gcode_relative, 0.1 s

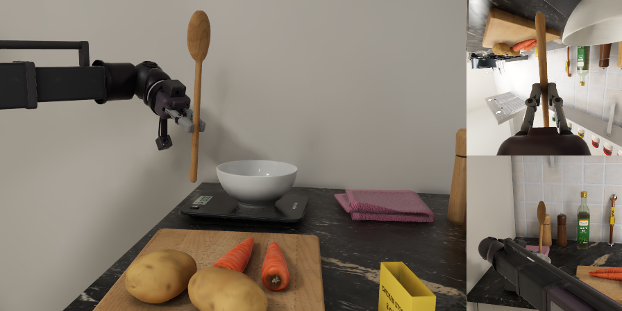R 755 -143 169, 1 -93 -36, 100 1 0, 11. Camera 273 -984 297, 55 82 -18, 83 -56 0

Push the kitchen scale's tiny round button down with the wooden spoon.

G91 G1 X0.0 Y0.0 Z-9.9 A0.0 B0.0 C0.0 S0.4
